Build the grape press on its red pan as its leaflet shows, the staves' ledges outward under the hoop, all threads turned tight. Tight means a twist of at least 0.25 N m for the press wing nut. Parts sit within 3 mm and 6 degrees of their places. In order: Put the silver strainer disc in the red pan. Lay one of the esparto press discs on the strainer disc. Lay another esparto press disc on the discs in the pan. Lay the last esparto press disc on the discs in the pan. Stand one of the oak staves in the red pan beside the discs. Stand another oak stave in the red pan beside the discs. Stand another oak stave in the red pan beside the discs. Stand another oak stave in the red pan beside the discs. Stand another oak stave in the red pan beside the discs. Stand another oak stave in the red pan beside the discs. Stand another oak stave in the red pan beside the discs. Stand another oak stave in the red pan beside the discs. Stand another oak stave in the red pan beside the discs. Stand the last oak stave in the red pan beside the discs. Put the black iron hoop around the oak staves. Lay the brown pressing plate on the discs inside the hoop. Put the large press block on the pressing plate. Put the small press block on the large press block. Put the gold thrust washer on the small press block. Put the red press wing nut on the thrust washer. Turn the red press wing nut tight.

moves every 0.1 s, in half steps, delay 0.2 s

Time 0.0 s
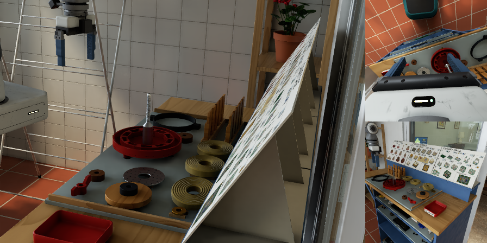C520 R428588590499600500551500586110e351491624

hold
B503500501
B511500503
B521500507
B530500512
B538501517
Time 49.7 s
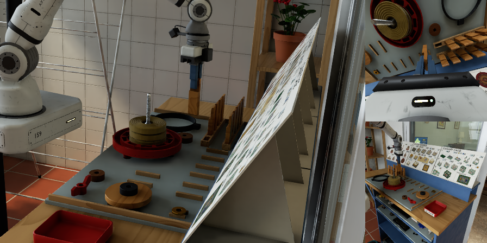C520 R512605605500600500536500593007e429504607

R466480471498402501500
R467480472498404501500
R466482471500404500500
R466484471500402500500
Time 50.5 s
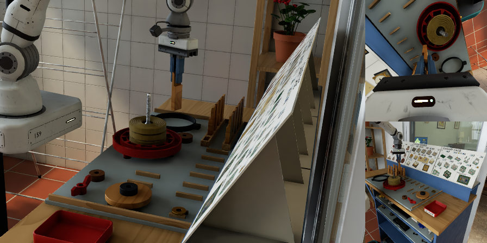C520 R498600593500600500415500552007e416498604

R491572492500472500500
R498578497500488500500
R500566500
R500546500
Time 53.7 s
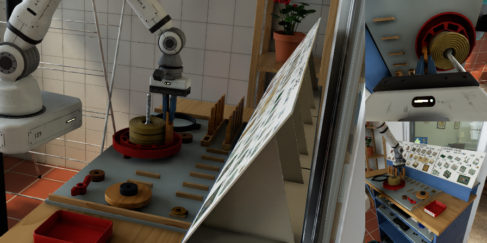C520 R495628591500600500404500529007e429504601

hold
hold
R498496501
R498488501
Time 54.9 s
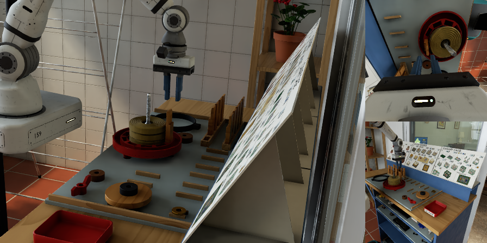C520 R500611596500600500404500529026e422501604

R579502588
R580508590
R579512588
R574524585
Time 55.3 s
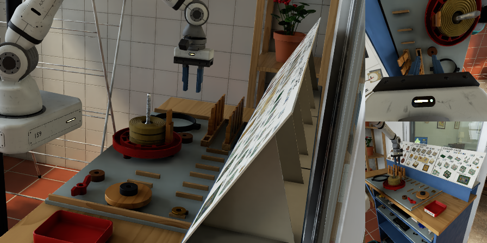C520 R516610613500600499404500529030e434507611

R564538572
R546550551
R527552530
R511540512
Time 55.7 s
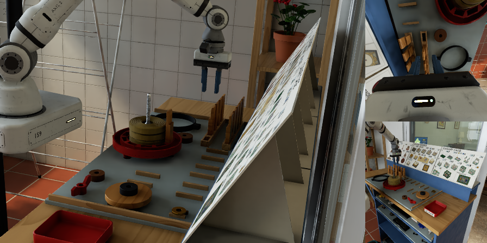C520 R529617628499600499404500529030e446517618

R504524502
R500512500
hold
hold
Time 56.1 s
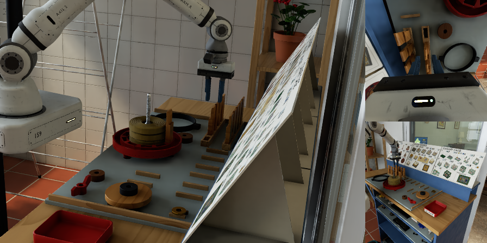C520 R531623630500600500404500529030e449520619

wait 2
R500510497
R502522499
R502540499
R502550499
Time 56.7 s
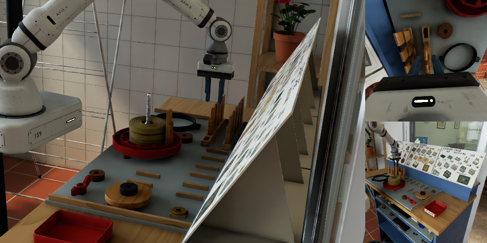C520 R531624630500600500404500529030e450521619

R502546499
R500530500
R498514501
R500504500
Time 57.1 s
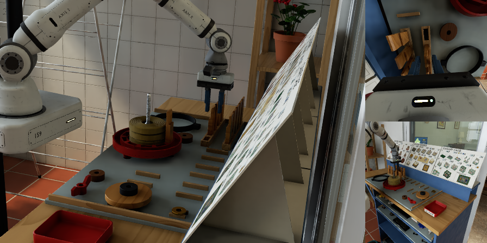C520 R531633629500600500404500529030e453524619

hold
R500500500500500500470
hold
hold
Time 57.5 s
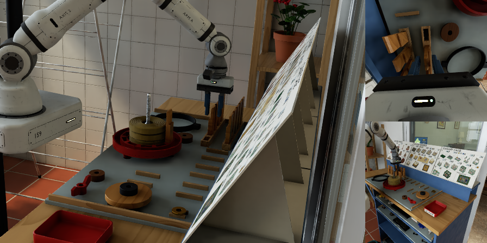C520 R531635629500600500404500529030e454525619

hold
hold
hold
hold
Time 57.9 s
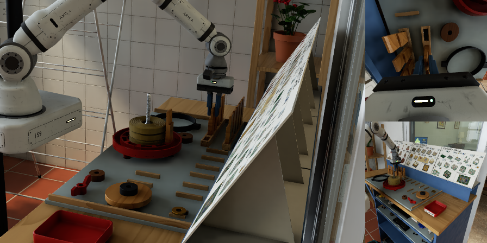C520 R531635629500600500404500529008e454525619

hold
R500488500
R500472500
R499446498500502500500
R495426496500508500500
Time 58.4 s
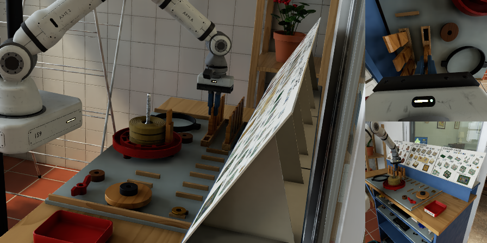C520 R531633630500600500404500529007e453524619

R486406488500528500500
R474396479500550500500
R462404469500574500500
R454420465500590500500
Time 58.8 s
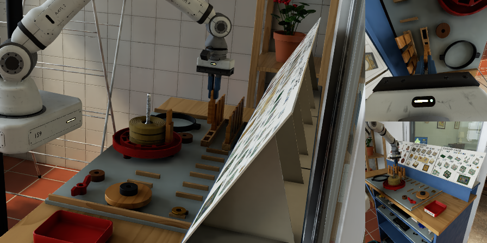C520 R528614627500600500412500547007e445516617

R451438462500598500500
R450452460501600502500
R450462460503602500500
R451464462502602499500
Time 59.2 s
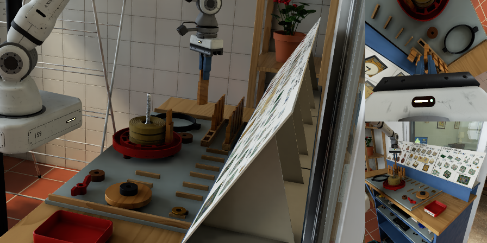C520 R518601619500600500461500592007e433506613

R450466460500600500500
R450466460501600502500
R450466460501600502500
R451468462500600500500
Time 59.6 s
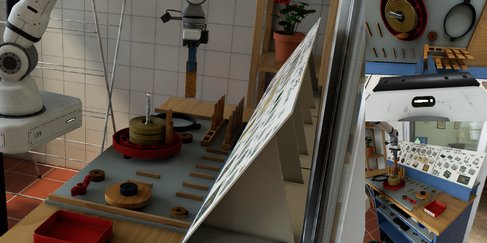C520 R508593611501600500533500595007e421500609

R452480463500596500500
R456496465500588500500
R467520472501568502500
R480546483500546500500
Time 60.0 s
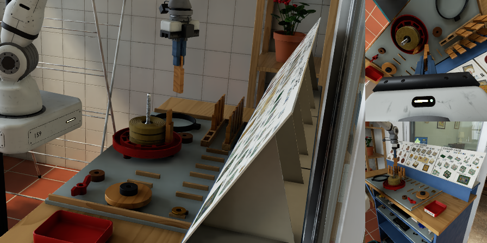C520 R499589605501600500581500558007e413497608

R491578492500524500500
R498600497
R499602498
R500590500
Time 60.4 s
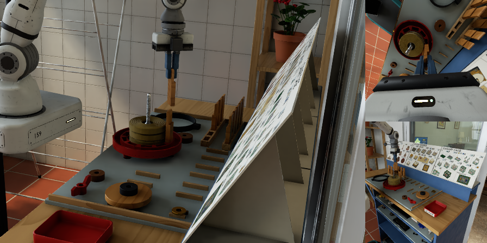C520 R495604601500600500595500532007e416498606

R500568500
R500546500
R500528500
R498518501
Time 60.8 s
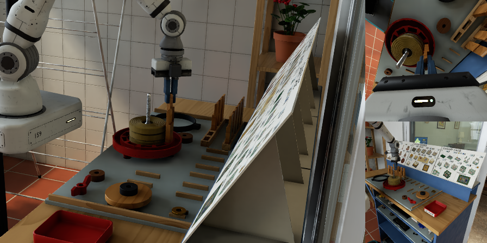C520 R495619601500600500595500533007e424501606

R500510500
hold
hold
hold
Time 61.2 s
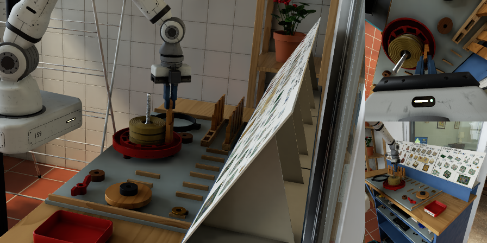C520 R495622601500600500594500533007e425502606

hold
R500502500
R500506500
R498508501
R498510501
R500510500
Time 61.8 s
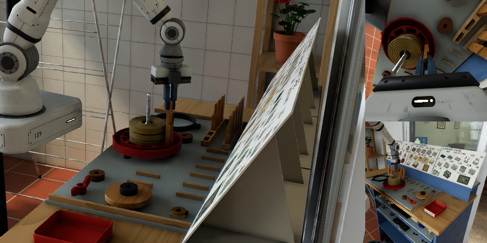C520 R495623601500600500594500533007e426502606

R500512500
R500512500
R500510500
R500510500
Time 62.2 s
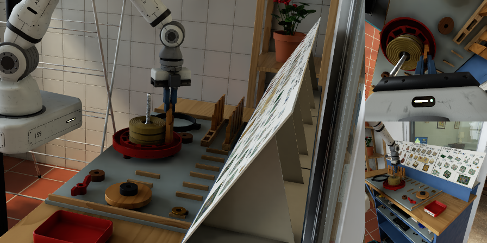C520 R495625601500600500594500533007e427503606

R500510500
R500510500
R500510500
R500508500
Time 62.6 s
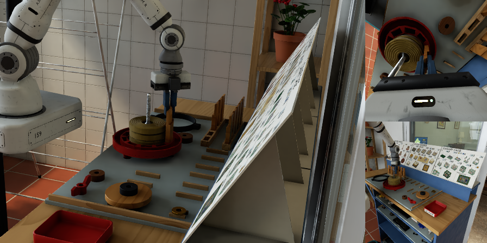C520 R495627601500600500594500533007e429504606

R500500500
hold
hold
hold
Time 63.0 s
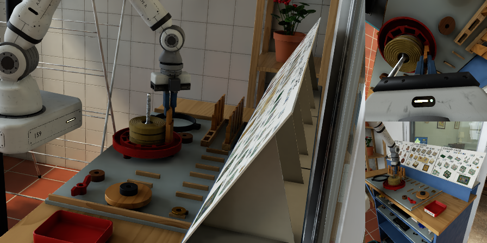C520 R495628601500600500595500533007e429504605

hold
hold
R500500500500500500515
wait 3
R500496500
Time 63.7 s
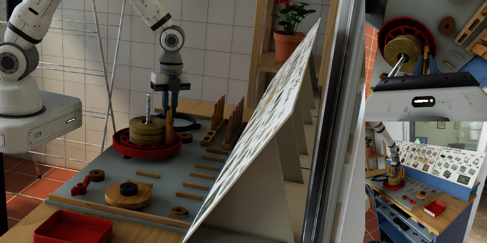C520 R495628601500600500594500533022e429504606

R500486500
R498472501
R498450501
R502434503500502500500
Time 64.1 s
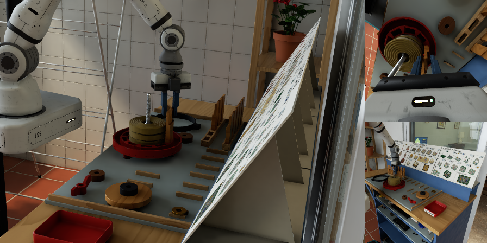C520 R495626601500600500594500533022e427503606

R512432513500506500500
R527444530500514500508
R548462551500522500500
R567478569500530500500
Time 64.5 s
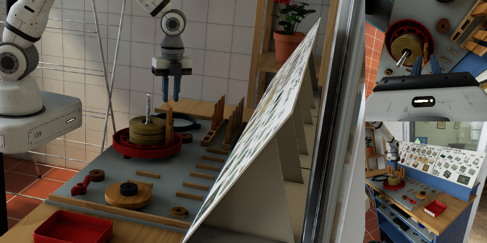C520 R497613603500600500595500530022e421500607

R581494581503536500500
R587504589503540500500
R587508592502540499500
R586510591500540500500
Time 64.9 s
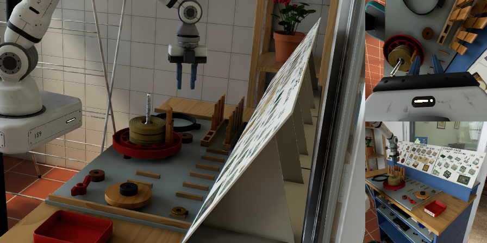C520 R509609615500600500599500511030e429504611

R581520584502538499500
R571536571502532499500
R550550553502524499500
R530554533502514499500
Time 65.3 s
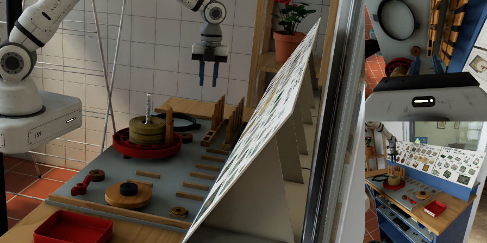C520 R527612634499600500598500482030e444515620

R512542513500506497500
R505528504
hold
R500504500500500500500
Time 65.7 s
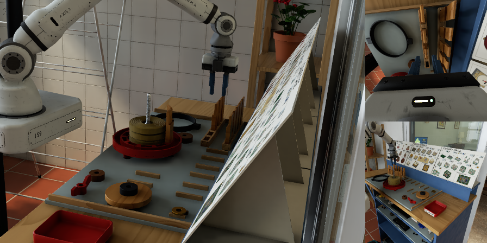C520 R535622641500600500596500470030e452524624

hold
hold
hold
R497510500
R497524500
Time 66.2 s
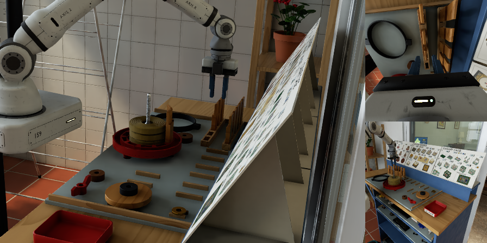C520 R535623642500600500596500470030e452524624

R497542500
R500550500
R500546500
R499532498
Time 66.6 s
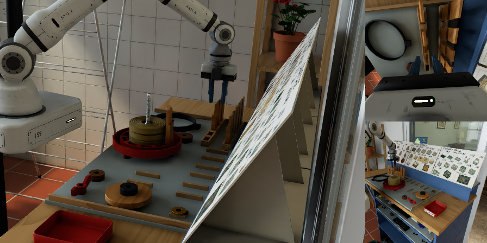C520 R534631641500600500596500470030e455527625

R499514498
hold
hold
R500500500500500500470
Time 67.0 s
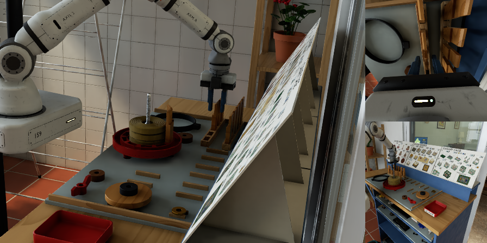C520 R534635641500600500596500470030e456529625

hold
hold
hold
hold
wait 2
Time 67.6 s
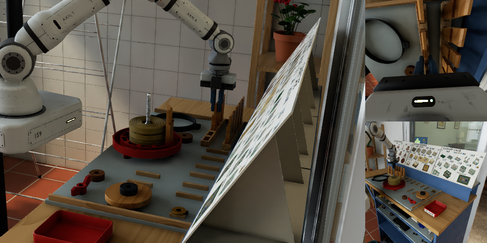C520 R534635641500600500596500470008e456529625

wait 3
R498488501
R498472501
R498446501500498500500
R496426495500494500500
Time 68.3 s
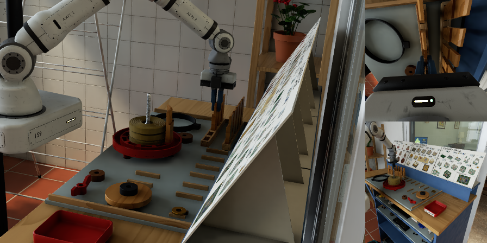C520 R534633641500600500596500470007e455528625

R487412482500478500500
R474412465500460500500
R458420444500434500500
R446430428498414501500
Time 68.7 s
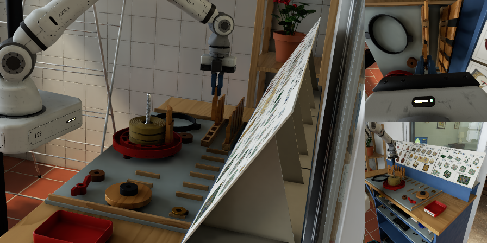C520 R532616638501600500599499486007e448519622

R440442420498404501500
R437450417498400501500
R437456417498398501500
R437456417498398501500
